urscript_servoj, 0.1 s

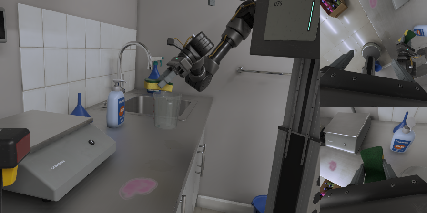R joints 30 13 -33 114 -29 -102 75, 590 -167 1117, 69 -19 -70, -27 -96 -1, 47. L joints 131 3 -110 81 -81 43 164, 524 60 1388, 0 0 -100, 0 -100 0, 110. Torso joints 933. Camera 1066 639 1244, -50 -84 -22, -86 50 6
servoj([0.5259, 0.2351, -0.5735, 1.9901, -0.5021, -1.7816, 1.3144]) # right
rq_move(146) # right
servoj([2.2872, 0.0542, -1.9229, 1.4123, -1.4052, 0.7527, 2.8622]) # left
rq_move(0) # left
set_torso([0.933])

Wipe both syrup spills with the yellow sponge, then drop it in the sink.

servoj([0.4826, 0.2513, -0.4745, 2.0577, -0.4808, -1.7813, 1.2058]) # right
rq_move(150) # right
servoj([2.2866, 0.0545, -1.9241, 1.4112, -1.4049, 0.7525, 2.8606]) # left
